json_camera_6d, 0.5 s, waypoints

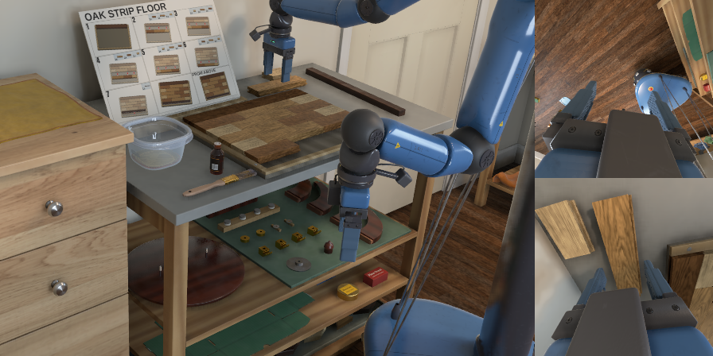R 29 -320 2356, -6 89 46, 66 38 -65, 69. L 149 116 1430, -7 89 45, 7 -45 89, 94. Base. Camera 1626, 7 -89 -45
{"right": {"position": [0.029, -0.320, 2.356], "rotation": [0.748, -0.260, 0.610, 0.660, 0.379, -0.648], "gripper": 0.069}, "left": {"position": [0.149, 0.116, 1.430], "rotation": [-0.995, -0.092, 0.027, 0.065, -0.446, 0.892], "gripper": 0.094}, "base": [0.000, 0.000, 0.000]}

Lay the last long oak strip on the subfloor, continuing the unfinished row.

{"right": {"position": [0.026, -0.297, 2.368], "rotation": [0.753, -0.257, 0.606, 0.655, 0.383, -0.651], "gripper": 0.065}, "left": {"position": [0.149, 0.116, 1.430], "rotation": [-0.995, -0.092, 0.027, 0.066, -0.446, 0.892], "gripper": 0.094}, "base": [0.000, 0.000, 0.000]}
